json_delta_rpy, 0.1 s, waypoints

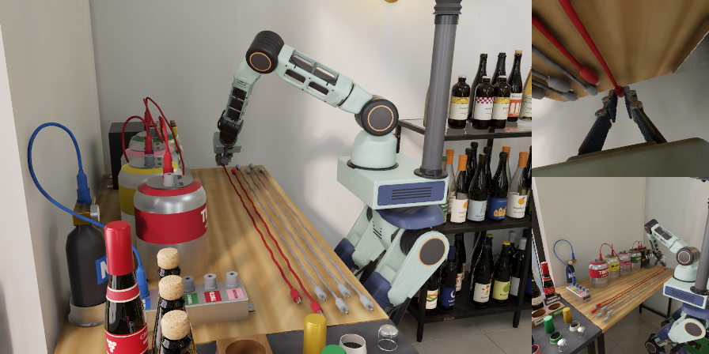R 395 -538 44, 0 -77 -64, 100 -1 1, 16. Base. Camera 671 1325 551, -22 -93 -29, -97 23 0

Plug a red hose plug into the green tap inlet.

{"arm": {"position": {"x": 14.4, "y": 17.1, "z": 40.0}, "rotation": {"roll": 0.9, "pitch": -5.3, "yaw": -3.0}, "grip": 0.00}, "base": {"forward": 0.3, "left": 0.3, "turn_left": 0.0}}
